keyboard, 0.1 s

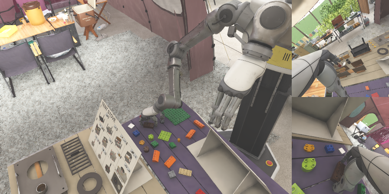R -60 1041 889, 0 100 0, -98 0 22, 46, tips 11 8 134, 16 92 135, 7 47 79, -10 43 70. L 187 432 415, 0 100 0, 68 0 73, 104, tips 9 10 133, 25 -112 135, 7 -113 135, -11 -113 131. Base. Camera 1057, -5 67 74, 100 7 0

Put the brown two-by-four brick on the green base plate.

R> r2 x22 index 0 1 0 ring 0 0 -2
